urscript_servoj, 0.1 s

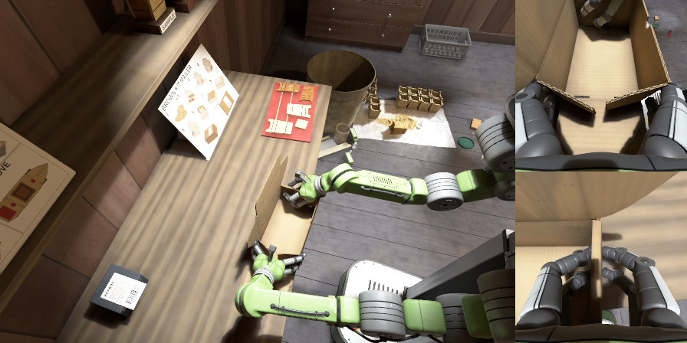R joints -15 -35 76 61 11 -76 127, 578 -103 33, 64 1 -77, 1 -100 0, 4, tips 19 -13 143, 18 7 143, -18 6 142, -18 -14 142. L joints 14 3 62 27 97 -128 38, 548 120 43, 0 -79 -62, -100 0 0, 126, tips 18 84 140, 18 -84 141, -18 -79 144, -18 80 143. Torso joints 680. Base. Camera 459 444 996, 23 -51 -83, -93 -37 -3
servoj([-0.2681, -0.6049, 1.3306, 1.0644, 0.1888, -1.3194, 2.2242]) # right
rq_move(247) # right
set_thumb([0.019, -0.013, 0.143]) # right
set_index([0.018, 0.007, 0.143]) # right
set_middle([-0.018, 0.006, 0.142]) # right
set_ring([-0.018, -0.014, 0.142]) # right
servoj([0.2519, 0.0476, 1.0789, 0.4677, 1.6896, -2.2300, 0.6554]) # left
rq_move(0) # left
set_thumb([0.018, 0.084, 0.140]) # left
set_index([0.018, -0.084, 0.141]) # left
set_middle([-0.018, -0.079, 0.144]) # left
set_ring([-0.018, 0.080, 0.143]) # left
set_torso([0.680])
set_base([0.000, 0.000, 0.0000])

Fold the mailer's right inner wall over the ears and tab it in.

servoj([-0.2677, -0.6020, 1.3343, 1.0630, 0.1925, -1.3249, 2.2271]) # right
rq_move(255) # right
set_thumb([0.019, 0.002, 0.137]) # right
set_index([0.018, -0.012, 0.134]) # right
set_middle([-0.018, -0.013, 0.133]) # right
set_ring([-0.018, 0.001, 0.136]) # right
servoj([0.2494, 0.0465, 1.0785, 0.4693, 1.6875, -2.2277, 0.6544]) # left
set_thumb([0.018, 0.082, 0.142]) # left
set_index([0.018, -0.081, 0.142]) # left
set_base([0.000, 0.000, -0.0001])
